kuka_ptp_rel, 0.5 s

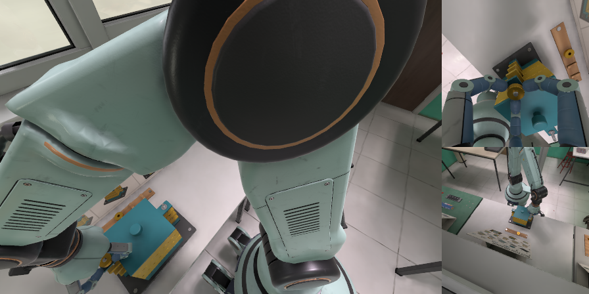R joints -44 5 118 -10 50 114, 271 266 142, 0 0 -100, 44 -90 0, 28, tips 0 -23 131, 19 11 131, -19 11 131. Torso joints 186. Base. Camera 27 150 631, 41 -50 -77, -77 -63 0

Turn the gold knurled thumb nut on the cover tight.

PTP_REL {A1 -0.04, A2 -0.02, A3 0.04, A4 -0.08, A5 -0.06, A6 -53.38}
GRIP(30.3)
SET_thumb({thumb_x 0.0, thumb_y -1.0, thumb_z 0.1})
SET_index({index_x 1.1, index_y 1.1, index_z 0.1})
SET_middle({middle_x -1.1, middle_y 0.2, middle_z 0.7})
